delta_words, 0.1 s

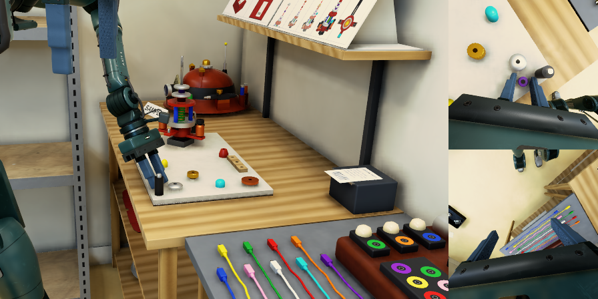R -159 97 614, 0 100 0, 20 0 98, 110. L -140 481 1157, 44 87 -23, -46 0 -89, 28. Base. Camera 1273, 1 32 95, 100 -4 0

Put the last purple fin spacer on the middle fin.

L up 1 tipaway 0 close 17 B500500500
